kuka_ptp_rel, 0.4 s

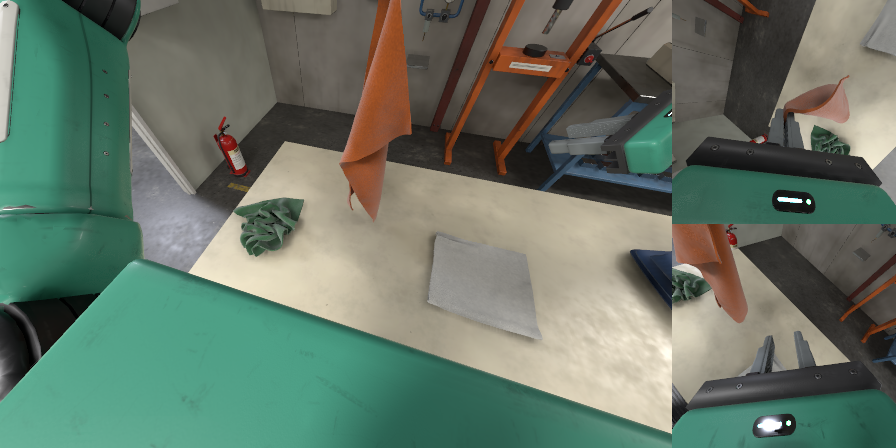R joints 102 73 -80 128 85 -57 -2, 553 -249 1269, 65 44 -62, 74 -56 37, 30. L joints 118 28 -75 92 85 -98 -17, 627 96 1436, 57 -7 -82, -81 -19 -55, 3. Torso joints 710. Base. Head 17 54. Camera 125 20 1491, 55 17 -82, 30 -95 0

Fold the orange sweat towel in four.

L: GRIP(3.4)
